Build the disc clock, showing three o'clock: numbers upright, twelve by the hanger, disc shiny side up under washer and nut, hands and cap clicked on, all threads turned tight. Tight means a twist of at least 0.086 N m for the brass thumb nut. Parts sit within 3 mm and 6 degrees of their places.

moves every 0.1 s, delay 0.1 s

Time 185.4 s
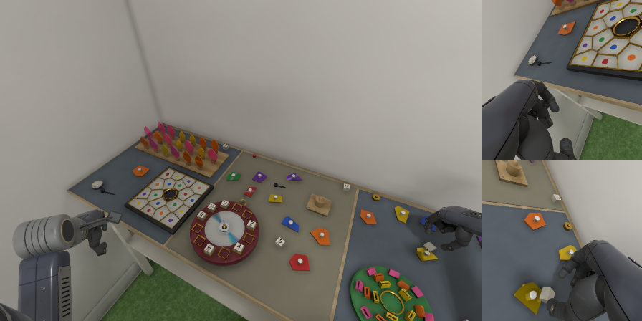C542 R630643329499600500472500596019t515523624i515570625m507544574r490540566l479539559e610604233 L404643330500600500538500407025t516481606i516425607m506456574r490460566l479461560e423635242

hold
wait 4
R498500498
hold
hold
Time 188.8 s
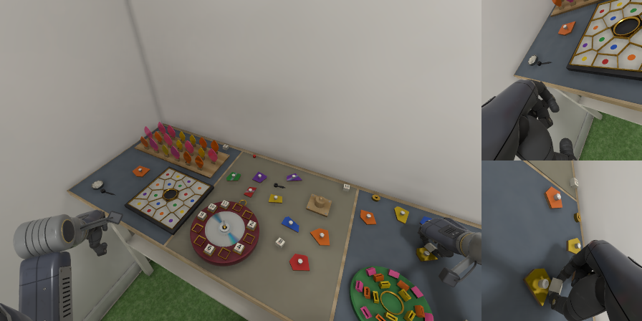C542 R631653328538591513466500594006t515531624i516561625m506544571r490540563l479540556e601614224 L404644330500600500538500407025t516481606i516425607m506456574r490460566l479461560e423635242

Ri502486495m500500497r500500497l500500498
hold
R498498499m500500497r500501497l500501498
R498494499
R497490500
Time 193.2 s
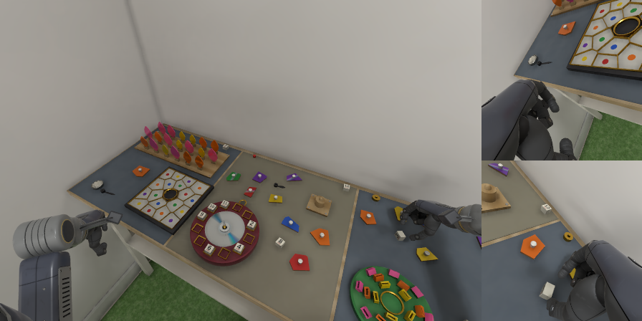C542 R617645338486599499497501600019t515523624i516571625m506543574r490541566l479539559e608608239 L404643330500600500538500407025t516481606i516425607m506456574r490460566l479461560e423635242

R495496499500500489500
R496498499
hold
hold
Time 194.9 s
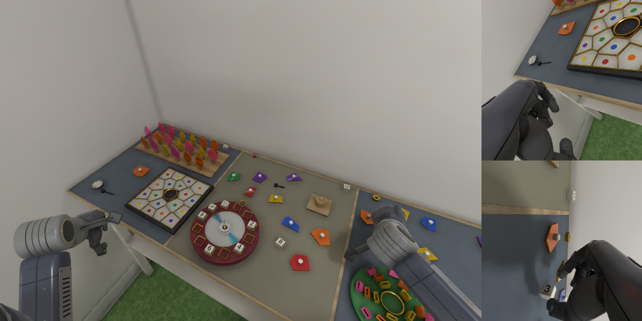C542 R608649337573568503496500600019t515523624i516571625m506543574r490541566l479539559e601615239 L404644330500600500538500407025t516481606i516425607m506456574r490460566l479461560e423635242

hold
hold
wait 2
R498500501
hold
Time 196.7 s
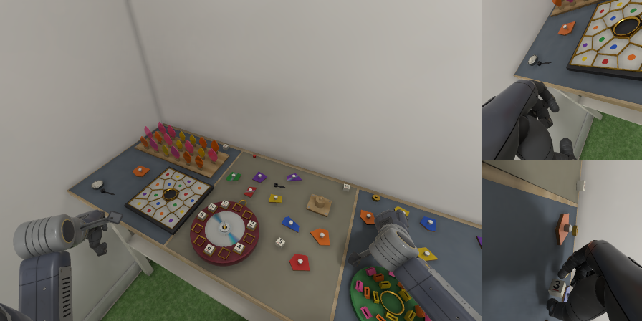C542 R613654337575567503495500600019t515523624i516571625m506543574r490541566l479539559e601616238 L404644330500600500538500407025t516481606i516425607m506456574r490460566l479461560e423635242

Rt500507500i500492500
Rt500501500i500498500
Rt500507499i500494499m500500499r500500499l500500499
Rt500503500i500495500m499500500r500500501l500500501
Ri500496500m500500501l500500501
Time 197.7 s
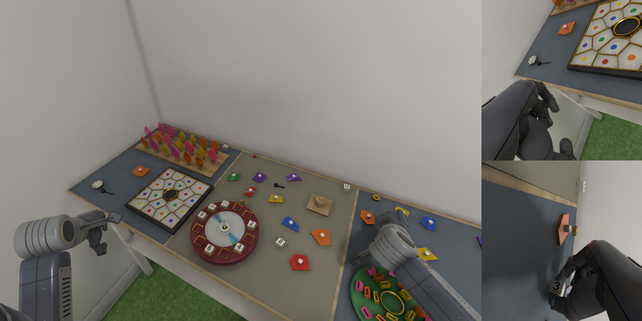C542 R613654337575567503495500600008t515530625i516562626m506543575r490541566l478539560e601616238 L404644330500600500538500407025t516481606i516425607m506456574r490460566l479461560e423635242

Rt501515495i502484494
Rm500500497r500500497l501501497
Rt501516495m500500497r500500497l501500497
Rm500500497r500500497l501500498
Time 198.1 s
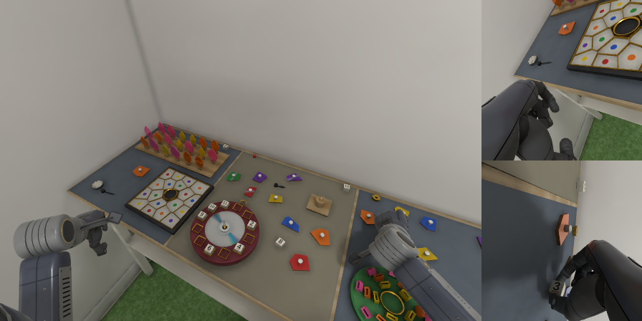C542 R613654337575567503495500600006t515531624i516560625m506544571r490540563l479539557e601616238 L404644330500600500538500407025t516481606i516425607m506456574r490460566l479461560e423635242

Rm500500497r500500497l500500498
hold
Rm500500497r500501497l500500498
R499499500
R499498500500500501500m500500497r500501497l500501498
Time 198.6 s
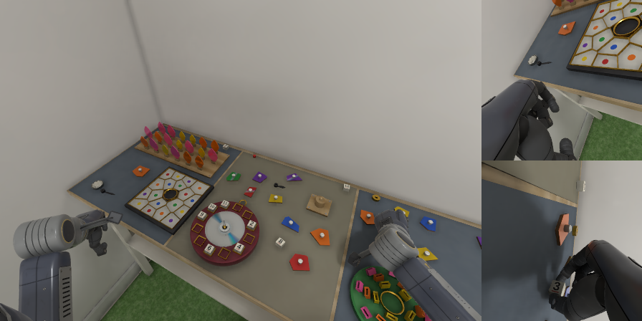C542 R613654337575567503495500600006t515531624i516560625m506544567r490541559l479539553e601616238 L404644330500600500538500407025t516481606i516425607m506456574r490460566l479461560e423635242

R499496500500501505500
R500494499499501512500m500500497r500501498
R502493499499500519500
R503495500499500527500m500501498r499501499l500501499
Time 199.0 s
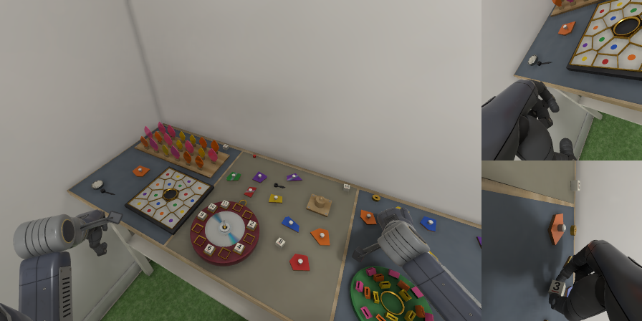C542 R613652337566576502496501600006t515531624i516560625m507544564r490542557l478540552e602614237 L404644330500600500538500407025t516481606i516425607m506456574r490460566l479461560e423635242

R504496500499500532500e518479490
R504497500499500534500
R504498500499500535500
R503499500499500536500
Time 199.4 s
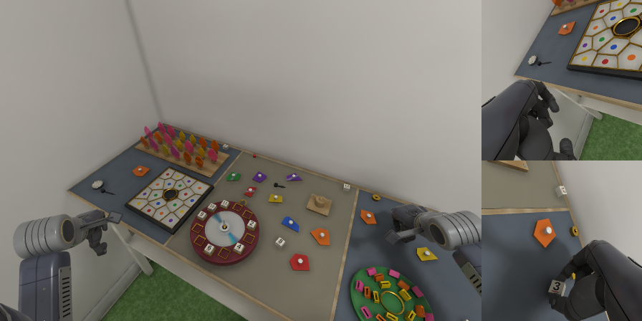C542 R614652337524597500496501600007t515531624i516560625m507545563r490542556l478541551e608607235 L404643330500600500538500407025t516481606i516425607m506456574r490460566l479461560e423635242

R503499500499500536500
R503500500499500535500
R502502500499500534500
R500503499499500533500
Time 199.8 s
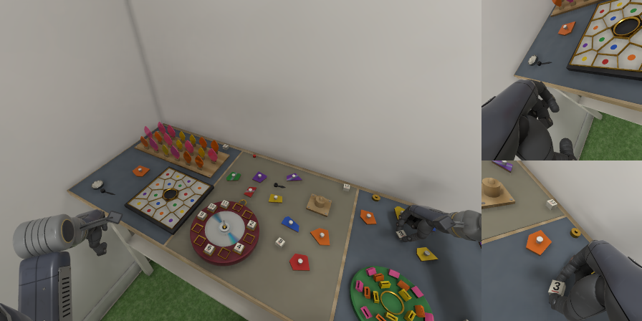C542 R615652338472596498496501600007t515531624i516560625m507545563r489542556l478541551e610605238 L404643330500600500538500407025t516481606i516425607m506456574r490460566l479461560e423635242

R499504499499500528500
R498505498500500519500
R497504498500500511500
R497504498
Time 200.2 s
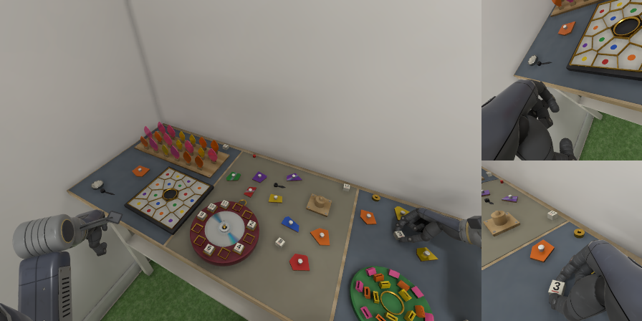C542 R615653338440580498496500600007t515531624i516560625m507545563r489542556l478541551e607606246 L404643330500600500538500407025t516481606i516425607m506456574r490460566l479461560e423635242

Rt501508498i501493498
R498501498t499500500i500499500
Rt500498500i500501500
Rt500497500i500502500
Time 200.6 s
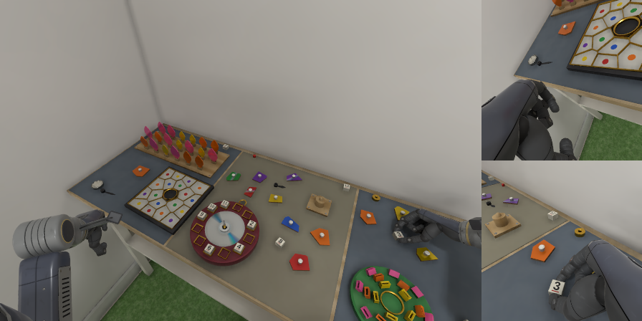C542 R615654338438578497496500600008t515530624i515561625m507545563r489542556l478541551e607606248 L404643330500600500538500407025t516481606i516425607m506456574r490460566l479461560e423635242

Rt500497500i500504500
Rt500494500i500508500m500500502r500499502l500499501
Rm500497504r501497503l501497503
Rm500498508r500499506l501498505
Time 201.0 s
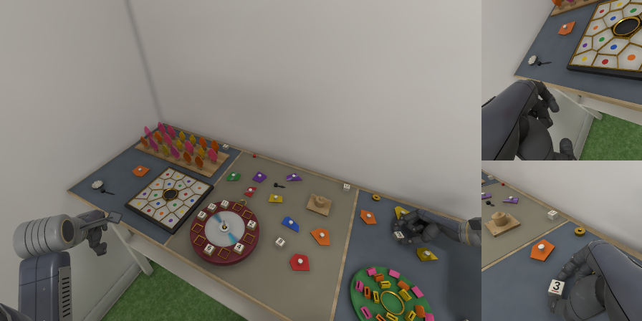C542 R615654338438579497496500600016t515525624i515567625m507545564r490542557l478541552e607606248 L404643330500600500538500407025t516481606i516425607m506456574r490460566l479461560e423635242

Rt500499500m500499507r500499504l501499503
Rm500501506r500500503l500500502
Rm500501504r500500502l500501503
Rr500500502
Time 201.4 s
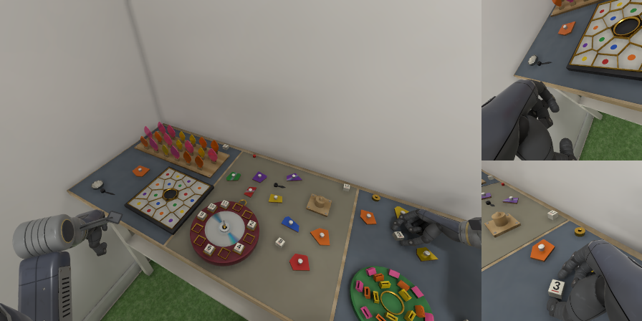C542 R615654338438579497496500600019t515523624i515570625m507543572r490540562l478539556e607606248 L404643330500600500538500407025t516481606i516425607m506456574r490460566l479461560e423635242

Rr500500502l500501503
Rr500500502
Rr500500502l501500501
Rr500500502
Rl501499500
R498500497l500499500
hold
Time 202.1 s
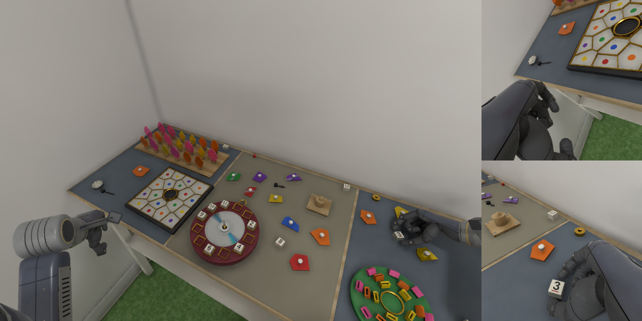C542 R615654338438579497496500600019t515523624i515570625m507543574r490540566l479539559e607606248 L404643330500600500538500407025t516481606i516425607m506456574r490460566l479461560e423635242

hold
hold
R499497498
R501494498500500498500
R502490498500500493500e507489501
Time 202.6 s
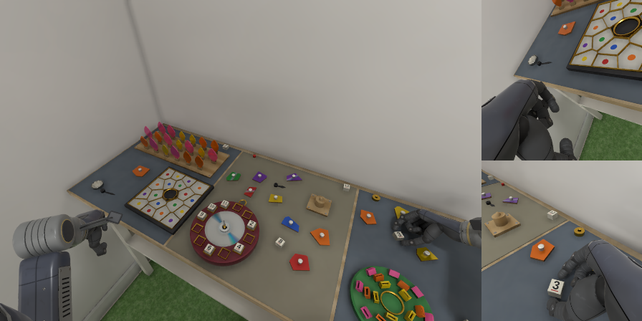C542 R615653338438579497496500600019t515523624i515570625m507543574r490540566l478539559e607606247 L404643330500600500538500407025t516481606i516425607m506456574r490460566l479461560e423635242

R500486498500500487500
R496484498500500478500
R492484499501500471500
R489485499502500469500
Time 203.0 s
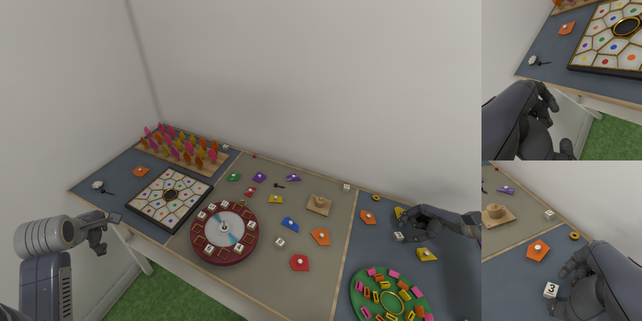C542 R616649338460592498496501600019t515523624i515570625m507543574r490540566l478539559e610604242 L404644330500600500538500407025t516481606i516425607m506456574r490460566l479461560e423635242

R489488499501500471500e507491486
R491492499501500479500e506491492
R494495499500499487500
R496498499500499493500
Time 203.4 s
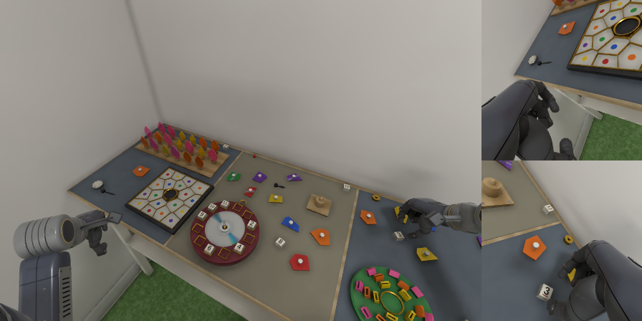C542 R615644338496600500496500600019t515523624i515570625m507543574r490540566l478539559e613600235 L404644330500600500538500407025t516481606i516425607m506456574r490460566l479461560e423635242

R497500499500500498500
hold
hold
hold
hold
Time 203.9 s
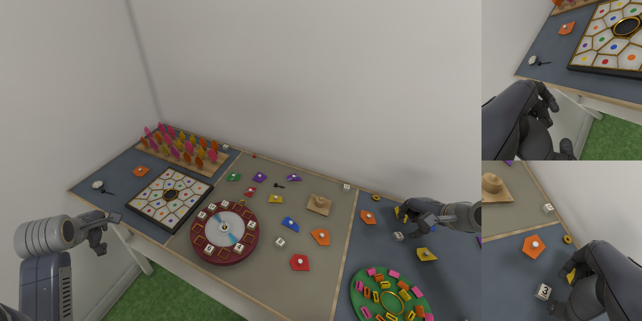C542 R614644338500600500496500600019t515523624i515570625m507543574r490540566l478539559e613600235 L404644330500600500538500407025t516481606i516425607m506456574r490460566l479461560e423635242

R497501499
hold
R497500499
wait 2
R498499499
hold
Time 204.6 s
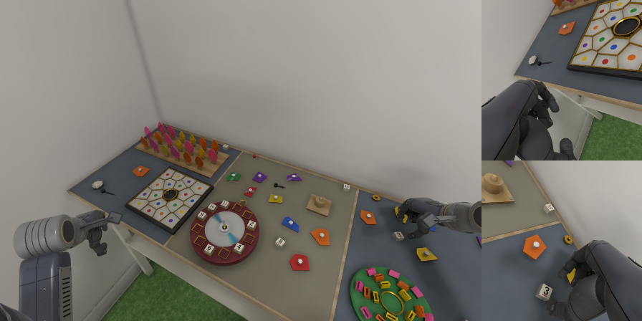C542 R614644338499600500496500600019t515523624i515570625m507543574r490540566l478539559e613600235 L404644330500600500538500407025t516481606i516425607m506456574r490460566l479461560e423635242

R497500499500499499500
R497502499
R497503499500499500500
R498504499500499500500
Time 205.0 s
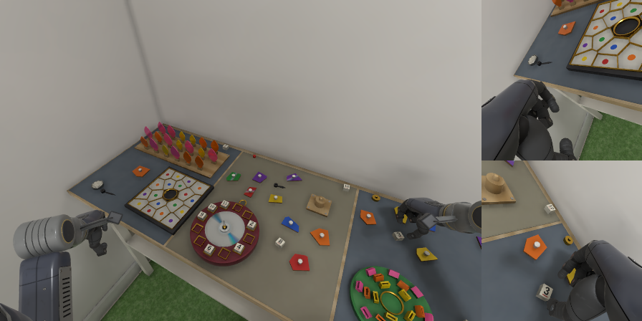C542 R614644337500600500495500600019t515523624i515570625m507543574r490540566l478539559e613600235 L404644330500600500538500407025t516481606i516425607m506456574r490460566l479461560e423635242

hold
hold
hold
R497503499
R497506499
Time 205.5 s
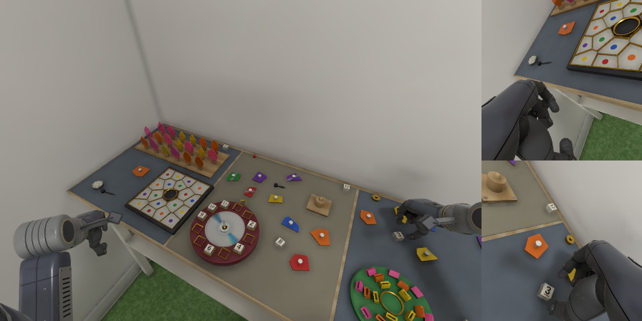C542 R614645337500600500494500600019t515523624i515570625m507543574r490540566l478539559e612601235 L404644330500600500538500407025t516481606i516425607m506456574r490460566l479461560e423635242

R498511499499499500500
R498514499t500504500i499496500
R497514499t500508500i500492500
R497513499t500505499i500495499r500500499
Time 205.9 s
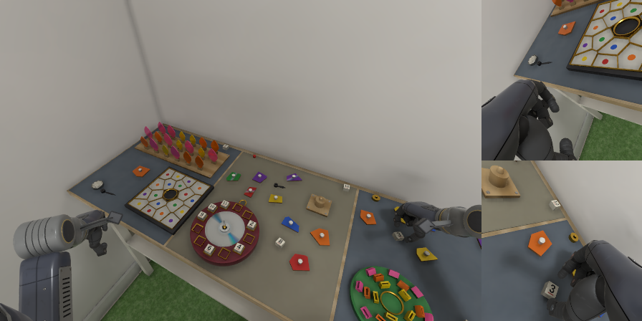C542 R614649337500600499493501600018t515524624i515570625m507543574r490540566l478539559e611602235 L404644330500600500538500407025t516481606i516425607m506456574r490460566l479461560e423635242

R498509499t500501500i500497500r500501500
R498505499t500503500i500496500r500501500
R498502499t500502501i500497501r500500501
R498501499t500503500i500497500
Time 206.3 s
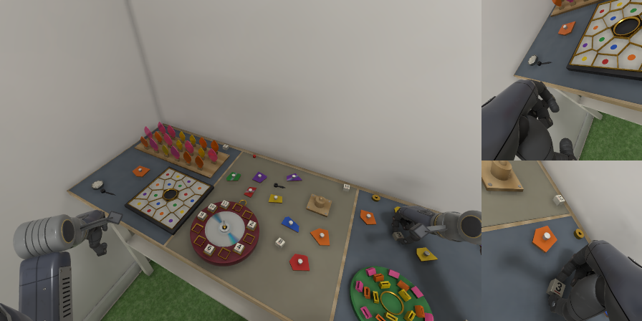C542 R614653337500600499493501600010t515529624i515564625m507543574r490541566l478539559e610604235 L404644330500600500538500407025t516481606i516425607m506456574r490460566l479461560e423635242

Ri500496499
Rt501508498i502491497m500500498r500500498l501500498
Rt501514496i502486495m500500497r500500497
Rt501515495i502486495m500500497r500500497l501501497
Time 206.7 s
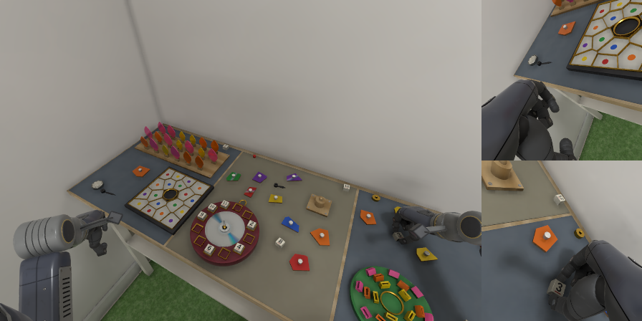C542 R614654337500600499493501600007t515530624i515561625m507544573r490540566l479539559e610604235 L404644330500600500538500407025t516481606i516425607m506456574r490460566l479461560e423635242

Rt501516495i502485495m500500497r500500497
Rm500500497r500500497l501500498
Rm500500497r500500497l500500498
Rt502515495m500500497r500500497l500500498
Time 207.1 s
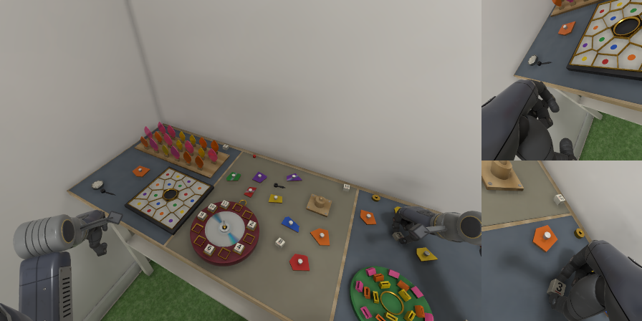C542 R614654337500600499493501600006t515531624i515561625m507544569r490540562l479540556e610605235 L404644330500600500538500407025t516481606i516425607m506456574r490460566l479461560e423635242

R497499499
R495497499m500500497r500501497l500501498
R491493499500501499500
R479490499500503499500m500500497r500501498l500501498e501499497
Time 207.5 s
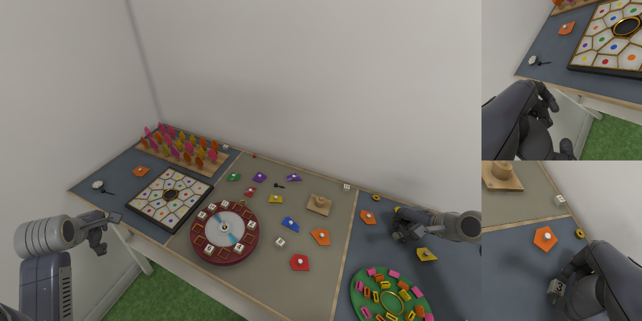C542 R613653337500600499493501600006t515531624i515561625m507544566r490540559l479540553e610604235 L404644330500600500538500407025t516481606i516425607m506456574r490460566l479461560e423635242

R464489498500505500500e499502497
R449491497500507500500m500501498r499501499l500501499e495508499
R437493497500508500500
R431495498499509500500
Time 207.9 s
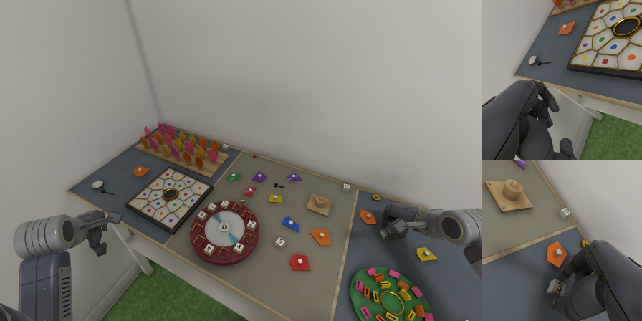C542 R599648337500600500501500600006t515531624i515561625m507544563r490541557l478541552e609605235 L404643330500600500538500407025t516481606i516425607m506456574r490460566l479461560e423635242

R430496498499510501500r500501499
R431496497500510501500e484515520
R432495497500510500500e483512525
R432495498500510500500e480511531
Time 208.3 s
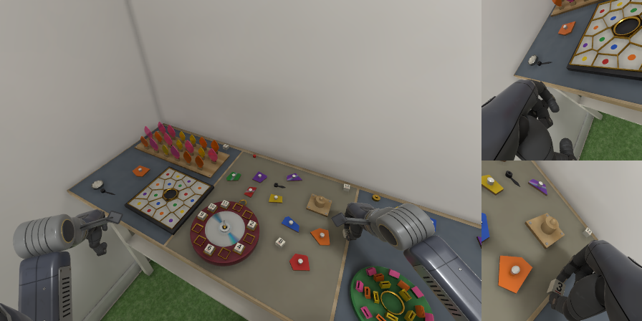C542 R570646336500600500515500599007t515531624i515561625m507545563r490542556l478542551e602613245 L404643330500600500538500407025t516481606i516425607m506456574r490460566l479461560e423635242

R431495498500510500500e476509535
R430495498499509500500e471506538
R430494498499509500500e467503539
R430495497500509500500e462500539
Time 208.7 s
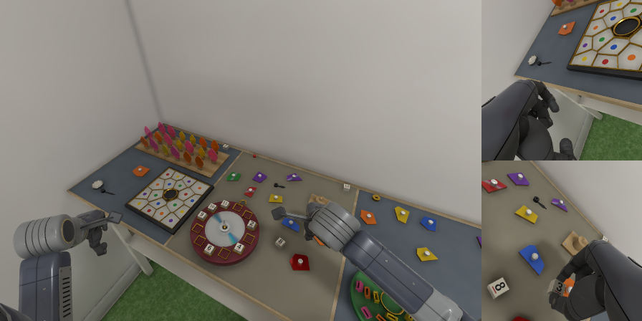C542 R541644335500600500530500595007t515531624i515561625m507545563r490542556l478542551e589617265 L404644330500600500538500407025t516481606i516425607m506456574r490460566l479461560e423635242

R432495497500509500500e459497535
R439497498500508500500e461496527
R448499498500506500500e468496518
R464501498500504500500
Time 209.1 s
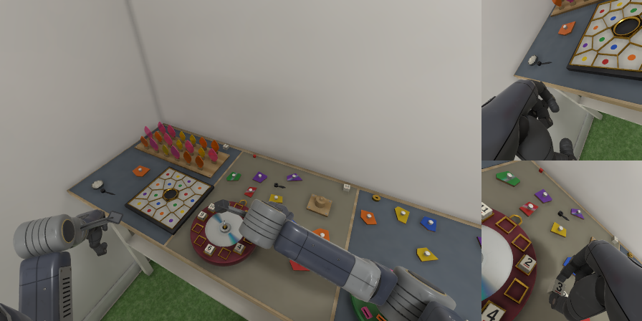C542 R514641334500600500543500590007t515531624i515561625m507545563r490542556l478542551e568614284 L404644330500600500538500407025t516481606i516425607m506456574r490460566l479461560e424635242

R480502499
R491502499
hold
R498501500
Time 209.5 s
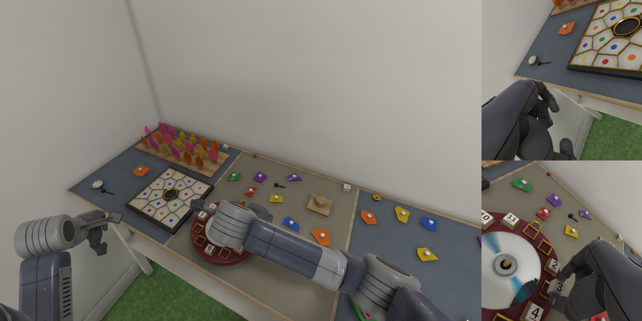C542 R504641333500600500546500589007t515531624i515561625m507545563r490542556l478542551e559613288 L404643330500600500538500407025t516481606i516425607m506456574r490460566l479461560e424635242

R498501500500500500500
R498501500500501500500
R499504500500502500500
R500508501500502500500
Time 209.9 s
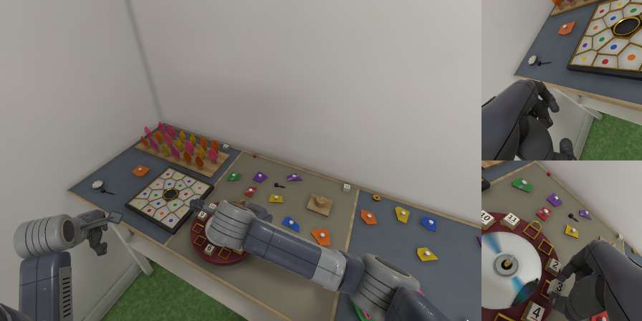C542 R503642333500600500547501588007t515531624i515561625m507545563r490542556l478542551e558613288 L404643330500600500538500407025t516481606i516425607m506456574r490460566l479461560e424635242

R499511501501502500500
R499513501501503499500
R499511501
R498507500t502511497i502489496
